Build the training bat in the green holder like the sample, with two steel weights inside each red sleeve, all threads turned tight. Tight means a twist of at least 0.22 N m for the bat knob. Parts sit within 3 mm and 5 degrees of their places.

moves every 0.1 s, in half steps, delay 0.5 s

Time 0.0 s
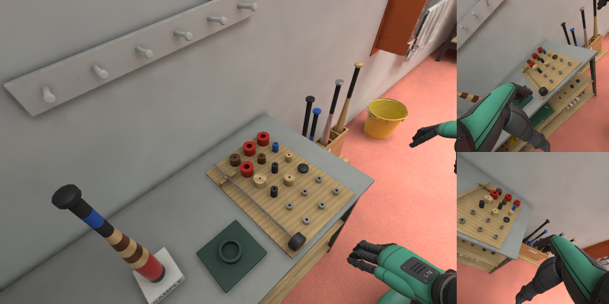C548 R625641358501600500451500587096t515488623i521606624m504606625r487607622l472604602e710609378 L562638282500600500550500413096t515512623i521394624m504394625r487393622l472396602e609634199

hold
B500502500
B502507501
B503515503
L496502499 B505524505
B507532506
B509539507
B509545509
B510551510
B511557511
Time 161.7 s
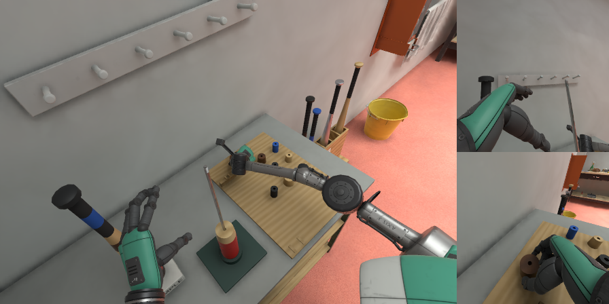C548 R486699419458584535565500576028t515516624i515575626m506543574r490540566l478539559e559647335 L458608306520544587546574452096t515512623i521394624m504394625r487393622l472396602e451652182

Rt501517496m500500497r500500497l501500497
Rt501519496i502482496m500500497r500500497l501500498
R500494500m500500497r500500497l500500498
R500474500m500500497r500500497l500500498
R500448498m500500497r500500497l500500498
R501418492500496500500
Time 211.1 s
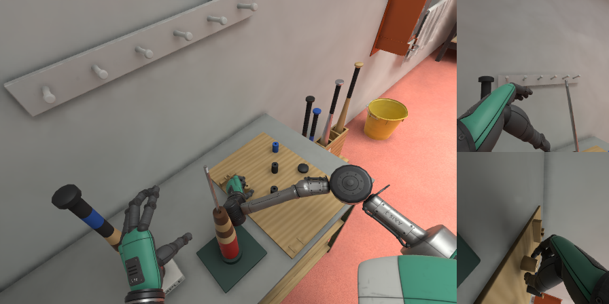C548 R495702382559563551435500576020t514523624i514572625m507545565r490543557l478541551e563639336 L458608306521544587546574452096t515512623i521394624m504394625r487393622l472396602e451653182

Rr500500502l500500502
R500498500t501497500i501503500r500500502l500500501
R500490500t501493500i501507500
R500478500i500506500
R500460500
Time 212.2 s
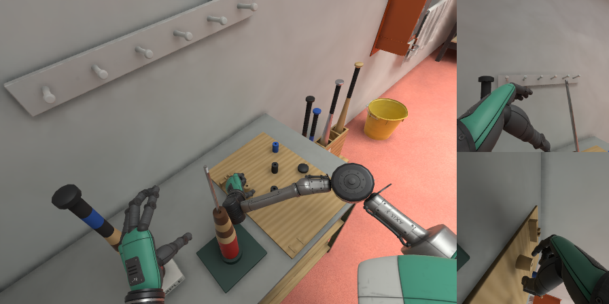C548 R495696382559563551435500576031t515515624i515579625m507543574r490540566l479539559e564635337 L458608306521544587546574452096t515512623i521394624m504394625r487393622l472396602e451653182

R503500506475500531500
R505500503474500529500
R507500503474502529500
R507500503476502528500
R505502503476500528500
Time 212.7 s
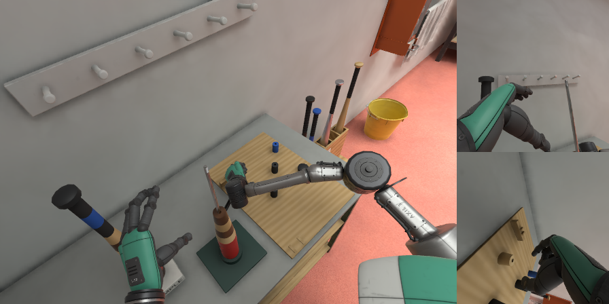C548 R496686382549577541435500576031t515515624i515579625m507543574r490540566l479539559e573630341 L458608306521544587546574452096t515512623i521394624m504394625r487393622l472396602e451653182

R505502505476500528500
R507502505474500529500
R507502505474500529500
R507502503474500529500
R507504503476502528500
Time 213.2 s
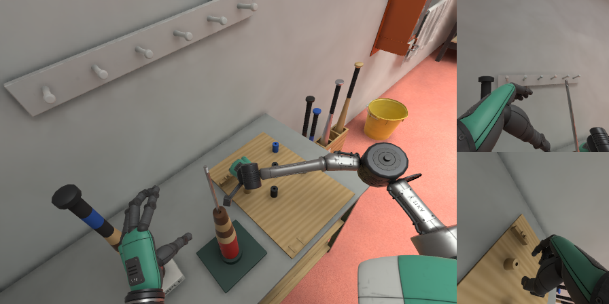C548 R496687382527594523436500577031t515515624i515579625m507543574r490540566l479539559e586633346 L458608306521544587546574452096t515512623i521394624m504394625r487393622l472396602e451653182

R505502505477502530500
R505504503475500531500
R507504505474500529500
R507506505476500528500
R507506503476500528500
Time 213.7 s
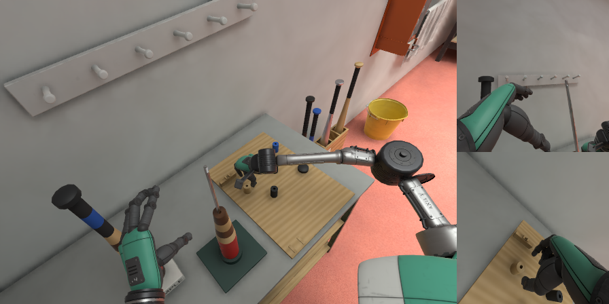C548 R496688383502600501436500576031t515515624i515579625m507543574r490540566l479539559e598638350 L458608306521544587546574452096t515512623i521394624m504394625r487393622l472396602e451653182

R505506503474500529500
R505504503476500526500
R505504503481500521500
R504504501487500516500
R502502502
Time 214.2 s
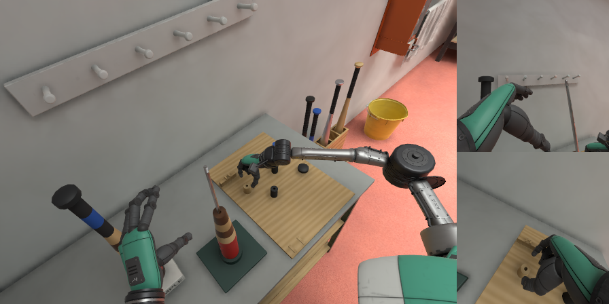C548 R497689383476595481436500577031t515515624i515579625m507543574r490540566l479539559e608645351 L458608306521544587546574452096t515512623i521394624m504394625r487393622l472396602e451653182

hold
R498498500500500502500
hold
hold
hold
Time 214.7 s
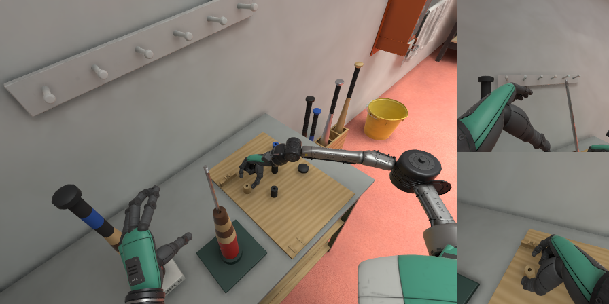C548 R497690383459584466436500577031t515515624i515579625m507543574r490540566l479539559e613650351 L458608306521544587546574452096t515512623i521394624m504394625r487393622l472396602e451653182

hold
R500518500t500505500i500495500
R498536500
R498546498i500495500
R498540498t500504500i500495500
R500532500i500495500
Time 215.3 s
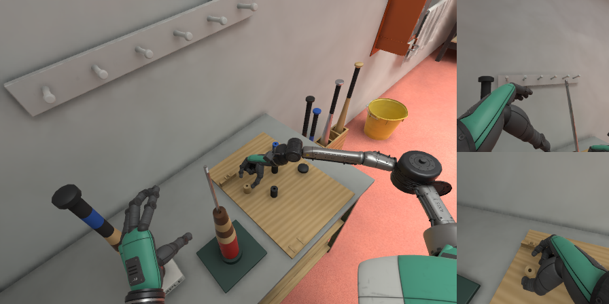C548 R497690383458584465436500577031t515515624i515579625m507543574r490540566l479539559e613650351 L458608306521544587546574452096t515512623i521394624m504394625r487393622l472396602e451653182

R500522500t500503500i500495500
R500512500t500503500i500495500
Rt499503500i500495500e498494500
Rt499503500i500495500
Rt499503500i500495500
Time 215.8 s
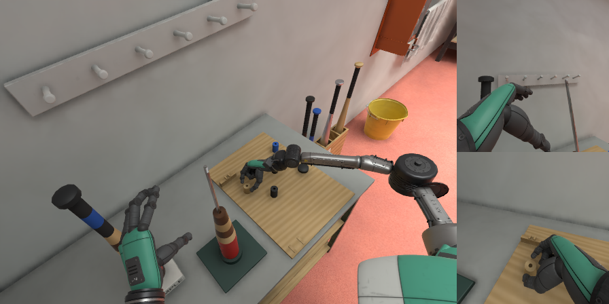C548 R497700383458584465436500577021t515521624i515571625m507543574r490540566l479539559e612654351 L458608306521544587546574452096t515512623i521394624m504394625r487393622l472396602e451653182

Rt500502500i500497499
Rt501508498i501491497m500500499r500500498l500500498
Rt502515496i502486495m500500497r500500497
Rt502517496i502485495r500500497l501500497
Rt502517496i503484495m500500497r500500497
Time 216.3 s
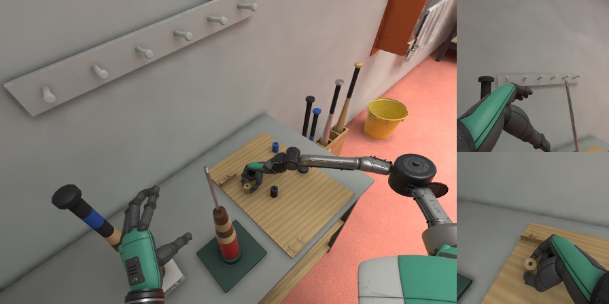C548 R496702383458584466436499577015t515524624i515565626m507543574r490540566l479539559e612654351 L458608306521544587546574452096t515512623i521394624m504394625r487393622l472396602e451653182

Rm500500497r500500497l501501498
Rm500500497r500500497l501501498
Rm500500497r500500497l500500498
Rm500500497l500500498
Rm500500497r500501497l500500498
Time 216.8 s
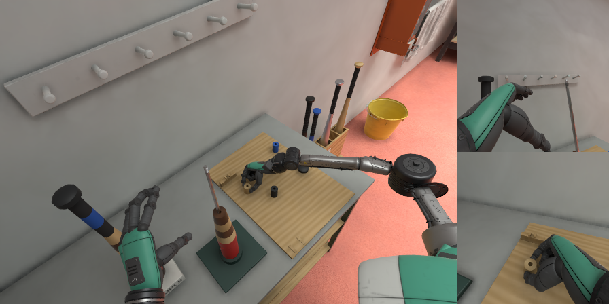C548 R496702383458584466436500577013t515525624i515563625m507543571r490540563l479539556e612654351 L458608306520544587546574452096t515512623i521394624m504394625r487393622l472396602e451653182

hold
Rm500501498l500501498
hold
R500494500m500501498r499501499
R500476500
R500450498
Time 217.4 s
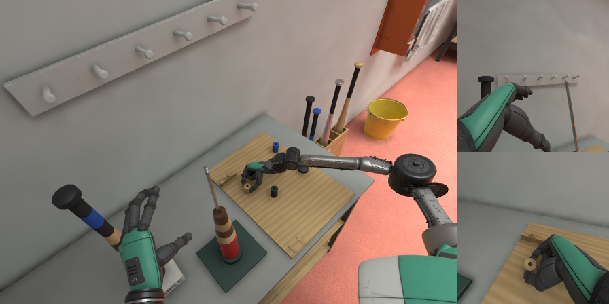C548 R496702383458584466436500577013t515526624i516563625m507544564r490541557l479540552e612654351 L458608306521544587546574452096t515512623i521394624m504394625r487393622l472396602e451653182

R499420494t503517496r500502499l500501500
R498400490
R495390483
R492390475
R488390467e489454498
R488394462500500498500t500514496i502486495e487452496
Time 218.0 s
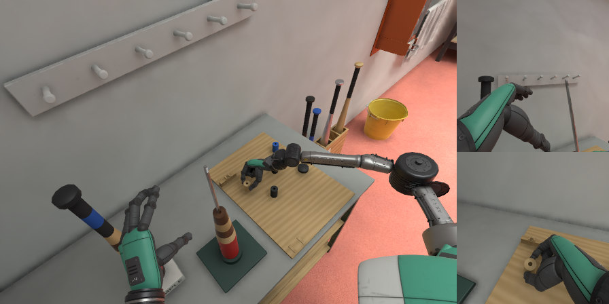C548 R496693383458584466436499577013t515526624i516563625m507545563r490542556l478541551e612651351 L458608306521544587546574452096t515512623i521394624m504394625r487393622l472396602e451653182

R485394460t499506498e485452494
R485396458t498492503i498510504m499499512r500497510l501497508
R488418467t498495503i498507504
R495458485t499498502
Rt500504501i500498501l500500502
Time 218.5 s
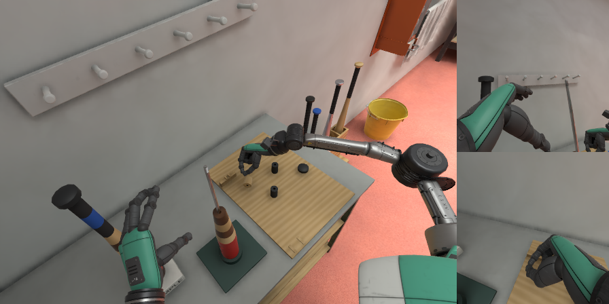C548 R494665376458584465436500577000t517539621i518550621m507545562r490543556l478542551e611640350 L458608306521544587546574452096t515512623i521394624m504394625r487393622l472396602e451652182

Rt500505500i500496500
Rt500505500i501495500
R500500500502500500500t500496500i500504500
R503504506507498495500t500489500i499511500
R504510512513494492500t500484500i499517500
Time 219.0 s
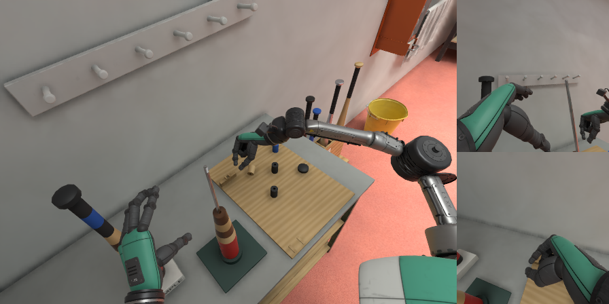C548 R492648370458584465436500577000t515536624i516557625m506544574r490540566l479539559e608633349 L458608306521544587546574452096t515512623i521394624m504394625r487393622l472396602e451652182

R505520519520488487500t500482500i499518500
R506526523526486484500t499486500i499514500
R508528525530486483500t500491500
R509528527530486483500t500496500
R509528527530486483500
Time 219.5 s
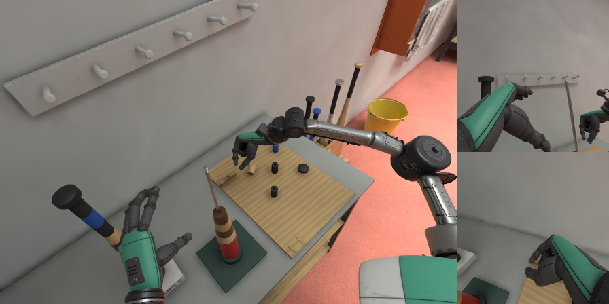C548 R492650371461587468435499576010t515529624i516564626m506544574r490540566l478539559e607633349 L458608306520544587546574452096t515512623i521394624m504394625r487393622l472396602e451652182

R508528525529486481500i500501500
R508530525531484481500
R508528525532484483500
R508530525530486483500
R508530523530486483500
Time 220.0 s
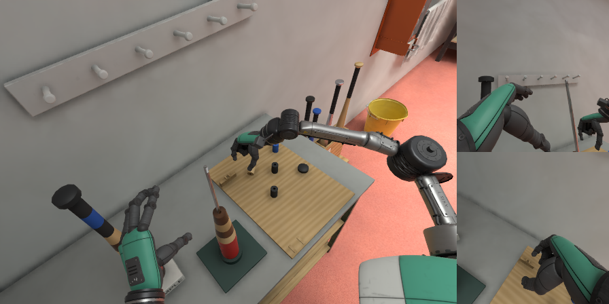C548 R495657379478597487425492566031t515515624i515578626m506544574r490540566l478539559e605633349 L458608306520544587546574452096t515512623i521394624m504394625r487393622l472396602e451652182

R508530525529486481500
R508530525529484481500
R510530525530484483500
R510532523530486483500
R510532525530486483500
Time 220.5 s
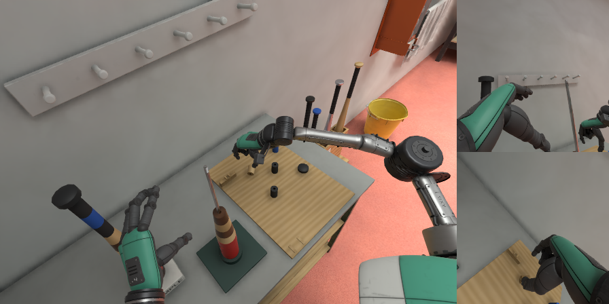C548 R498665386495599512416490553032t515514624i515579626m506544574r490540566l478539559e603633349 L458608306520544587546574452096t515512623i521394624m504394625r487393622l472396602e451652182

R508532525530486483500e498500500
R508532525530484483500e500500500
R510534525530486483500e500500500
R510550523528486483500e500512502
R509566519524488486500
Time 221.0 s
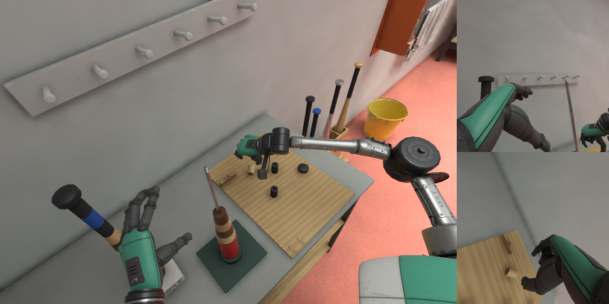C548 R501673394508593537408492539032t515514624i515579626m506544574r490540566l478539559e602634350 L458608306520544587546574452096t515512623i521394624m504394625r487393622l472396602e451652182

R504562512515492491500
R503546506
R502526500502500500500
R502514500
hold
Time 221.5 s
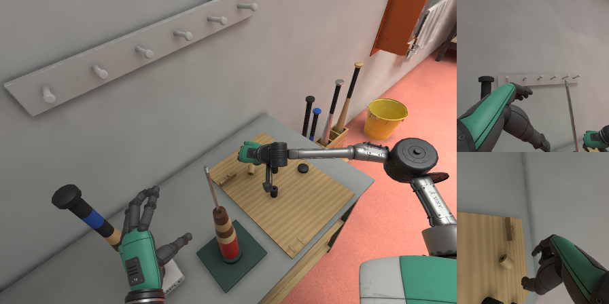C548 R503684401515579560403499526032t515514624i515579626m506544574r490540566l478539559e602637350 L458608306520544587546574452096t515512623i521394624m504394625r487393622l472396602e451652182

hold
hold
hold
hold
hold
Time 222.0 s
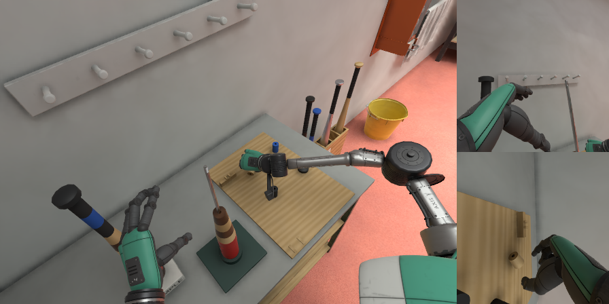C548 R504691402516577562403500524032t515514624i515579626m506544574r490540566l478539559e602639350 L458608306520544587546574452096t515512623i521394624m504394625r487393622l472396602e451652182

hold
R494520499t500504500i500497500
R488540500t500505500i500495500
R486550500t500505500i500495500
R488542502t500504500i500494500
R494532501t500504500i500495500
R498522500t500504500i500494500
R502512500t500504500i500494500
Rt500504500i500494500
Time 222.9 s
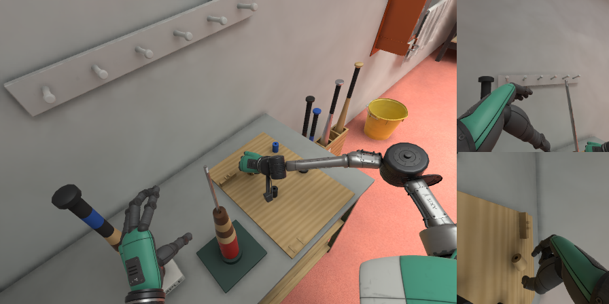C548 R502696402516577562403500524027t515518624i515576626m506544574r490540566l478539559e599642350 L458608306520544587546574452096t515512623i521394624m504394625r487393622l472396602e451652182

Rt500504500i500494500
R500500498t500505500i500494500
Rt500504499i500495498
R500500500t501510497i502489496m500500497r500500498l501500498
Rt502517495i503484494r500500497
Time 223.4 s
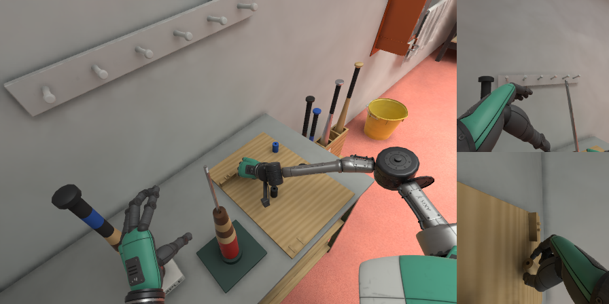C548 R501703402516577562403500524016t515524624i515567626m506544574r490540566l478539559e598644350 L458608306520544587546574452096t515512623i521394624m504394625r487393622l472396602e451652182

Rt501518495i502484495m500500497r500500497l501500497
Ri502484495m500500497r500500497
Rm500500497r500500497l501500497
R500494500m500500497r500500497
R500474500m500500497r500500497l500500498
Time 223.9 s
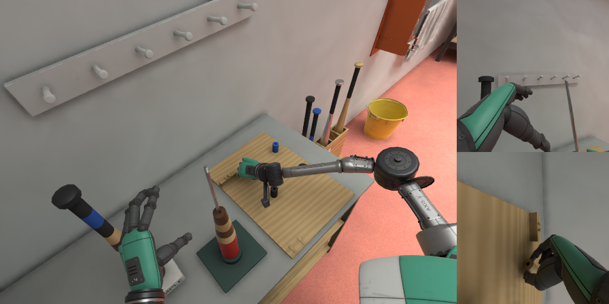C548 R501703402516577562403500524013t515526624i516563625m506544573r490540565l479539558e598644350 L458608306521544587546574452096t515512623i521394624m504394625r487393622l472396602e451652182

R500448500m500500497r500501497l500500498
R502420498496502503500
R499408496489504506500t502517496m500500497r500501498l500501498
R499430494480508512500
R499466492472510517500
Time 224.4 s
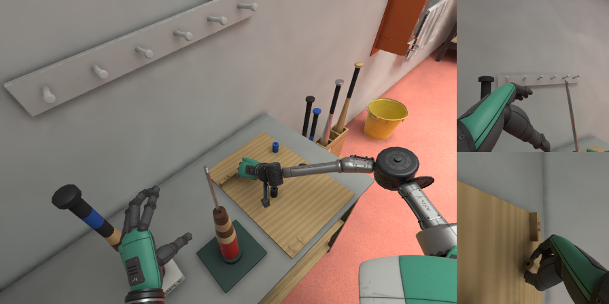C548 R501702402516577562403500524012t515526624i516563625m506544568r490540560l479539554e598644350 L458608306521544587546574452096t515512623i521394624m504394625r487393622l472396602e451652182

R500490490469512521500t502517495m500501499r499501499l500501499
R500496490467512522500
R500496490469512521500
R498494490469512521500
R500494490469512521500
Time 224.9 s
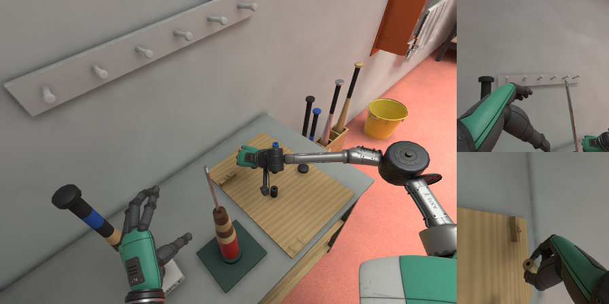C548 R500685401513583554404497528012t515526624i515564625m506544564r490541557l479540552e600638350 L458608306521544587546574452096t515512623i521394624m504394625r487393622l472396602e451652182

R501496492467512522500
R501498492467512522500
R500498490467512520500
R500496490469512519500
R500498490469512521500
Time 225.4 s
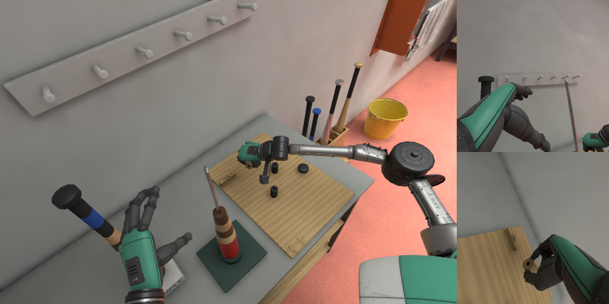C548 R500684397500596528409488540013t515527624i515564625m506545563r490542556l478541551e604641351 L458608306521544587546574452096t515512623i521394624m504394625r487393622l472396602e451652182

R502498489469512521500
R502498489467512522500e520510499
R500496490467512522500
R500500490469512521500
R500502488469512519500
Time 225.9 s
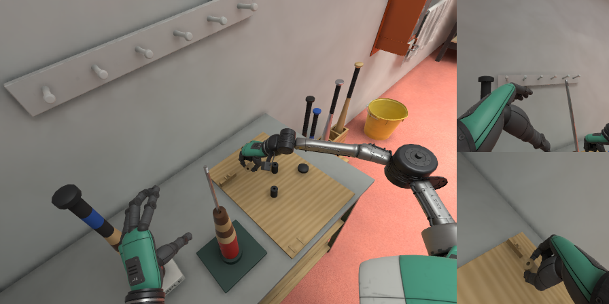C548 R499684394483599501417485554013t515527624i515564625m506545563r490542556l478541551e608644351 L458608306521544587546574452096t515512623i521394624m504394625r487393622l472396602e451652182

R502500488467512522500
R502500488467510522500
R502500488469510521500
R500500488469512521500
R500502488467512522500
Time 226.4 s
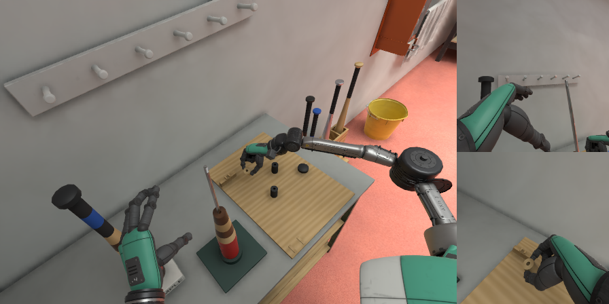C548 R498684390463590477426486566013t515527624i515564625m506545563r490542556l478541551e612648351 L458608306521544587546574452096t515512623i521394624m504394625r487393622l472396602e451652182

R500516488467512520500
R500532488471510519500
R501562492482508513500
R502582498491504506500
R500572500
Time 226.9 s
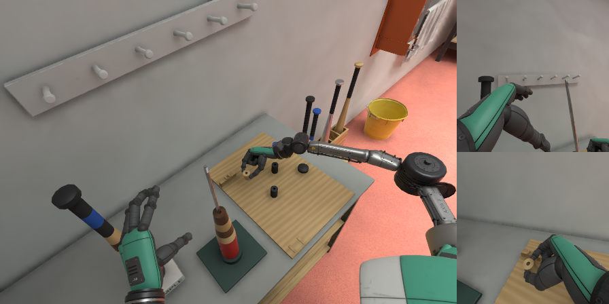C548 R498683386444572459436493576013t515527624i515564625m506545563r490542556l478541551e617654350 L458608306521544587546574452096t515512623i521394624m504394625r487393622l472396602e451652182

R498546500
R500520498
R502508498
hold
R500500500
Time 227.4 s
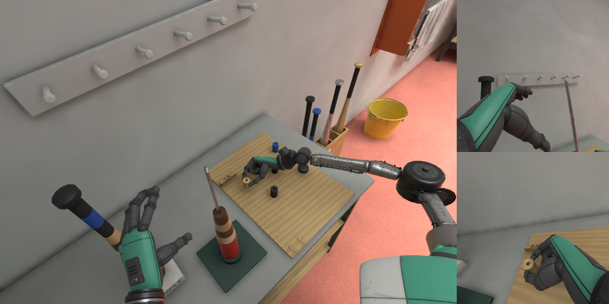C548 R497697384434557452441501581013t515527624i515564625m506545563r490542556l478541551e618663348 L458608306520544587546574452096t515512623i521394624m504394625r487393622l472396602e451652182

hold
hold
hold
R500500498504500497500
R500500498509500490500e497478507
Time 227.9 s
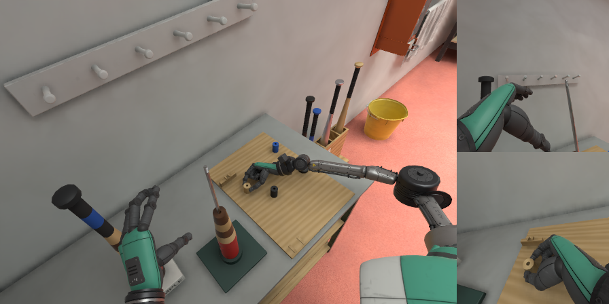C548 R497701384434557452441501581013t515527624i515564625m506545563r490542556l478541551e618664348 L458608306521544587546574452096t515512623i521394624m504394625r487393622l472396602e451652182

R498498498513500482500
R496496499518500475500
R495496495522500472500
R497496496521500470500e477452508
R497498496518500475500
R498498498515500479500
R500500500510500488500
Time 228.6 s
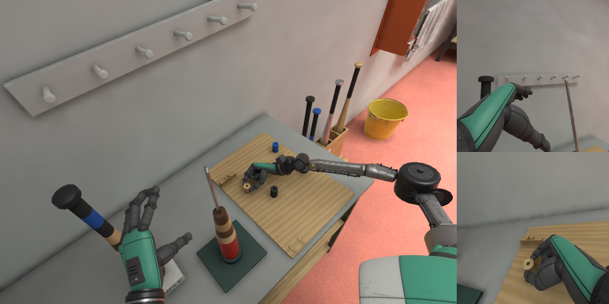C548 R497701384439566456441500581013t515527624i515564625m506545563r490542556l478541551e617658350 L458608306520544587546574452096t515512623i521394624m504394625r487393622l472396602e451653182

hold
hold
R500476498
R500450498
R497418496
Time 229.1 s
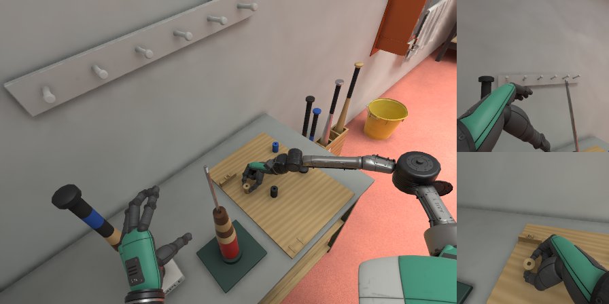C548 R497701384455583468442500581013t516527624i515564625m506545563r490542556l478541551e613650351 L458608306520544587546574452096t515512623i521394624m504394625r487393622l472396602e451653182

R496400490
R495388483498498500500
R492388475e497458496
R488392467498498502500e497456494
R488394462498498502500
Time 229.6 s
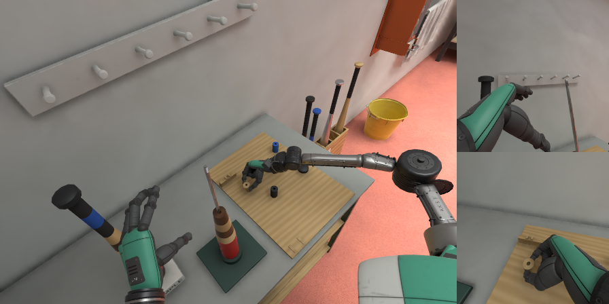C548 R497695384456584468441500581013t516527624i515564625m506545563r490542556l478541551e613647351 L458608306521544587546574452096t515512623i521394624m504394625r487393622l472396602e451653182

R487396458498498502500
R487396458498498502500
R485396460496498503500
R485394460496498503500
R485394460498498502500
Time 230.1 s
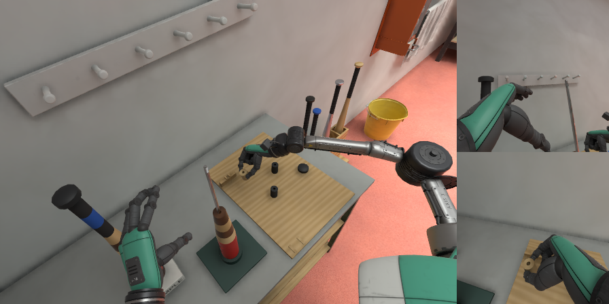C548 R495667378455583467441500581013t516527624i515564625m506545563r490542556l478541551e613637350 L458608306521544587546574452096t515512623i521394624m504394625r487393622l472396602e451652182

R487394460498498502500e473454486
R487396460498496502500e473450482
R485396460497498505500
R485396460497498505500
R485394458
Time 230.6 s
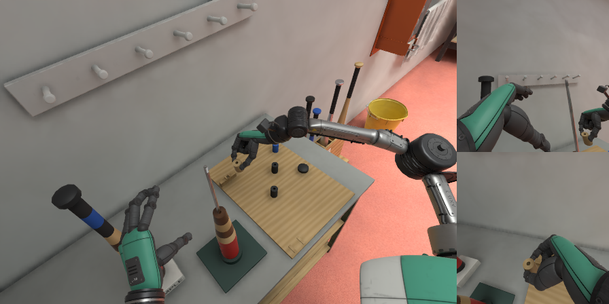C548 R491640367454581464439501580013t516527624i515564625m506545563r490542556l478541551e607628348 L458608306521544587546574452096t515512623i521394624m504394625r487393622l472396602e451652182

R485394458498498502500
R485396458498498502500
R486400454498498502500
R485404446499498504500
R485416432
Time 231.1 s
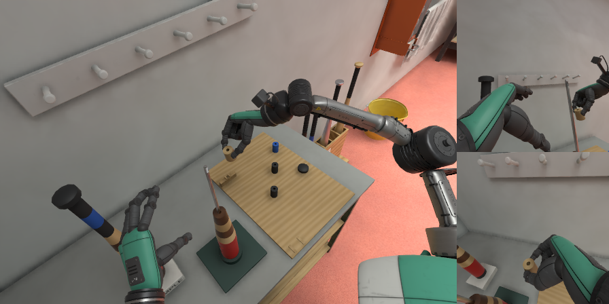C548 R487613357452579461438500578013t516527624i515564625m506545563r490542556l478541551e599616343 L458608306520544587546574452096t515512623i521394624m504394625r487393622l472396602e451653182

R483432422
R486456427
R491476445
R497490470498500500500
R500494486
